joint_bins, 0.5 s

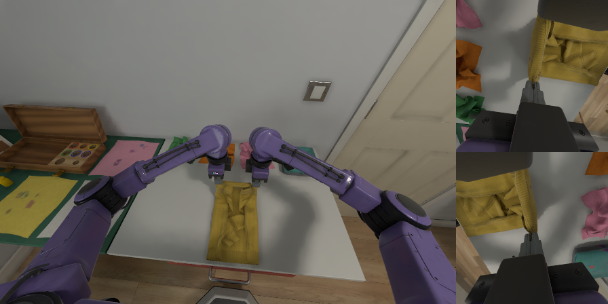R joints 72 26 108 96 -61 -126 19, 496 -61 924, 0 0 -100, 100 1 0, 3. L joints 66 28 115 98 -61 -133 23, 495 79 924, 0 0 -100, -100 -2 0, 4. Torso joints 738. Base. Head 6 46. Camera 130 8 1455, 69 7 -72, 10 -100 0

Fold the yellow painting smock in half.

130 150 120 194 123 131 170 16 129 150 118 193 128 131 169 14 127 128 128 128 128 128
